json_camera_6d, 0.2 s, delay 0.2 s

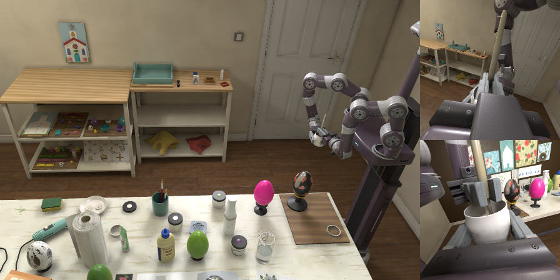R 663 7 2079, -8 61 -79, -100 -9 3, 73. L 661 -59 2061, -35 -57 74, 94 -16 31, 10. Base. Camera 1407, 5 -80 -59
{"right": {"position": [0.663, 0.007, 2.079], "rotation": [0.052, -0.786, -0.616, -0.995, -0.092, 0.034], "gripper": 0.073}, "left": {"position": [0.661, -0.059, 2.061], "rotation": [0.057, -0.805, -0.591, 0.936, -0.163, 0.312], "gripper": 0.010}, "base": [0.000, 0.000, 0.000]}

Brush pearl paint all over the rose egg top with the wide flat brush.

{"right": {"position": [0.663, 0.007, 2.079], "rotation": [0.053, -0.786, -0.616, -0.995, -0.093, 0.034], "gripper": 0.063}, "left": {"position": [0.659, -0.100, 2.020], "rotation": [0.051, -0.793, -0.607, 0.933, -0.179, 0.313], "gripper": 0.000}, "base": [0.000, 0.000, 0.000]}
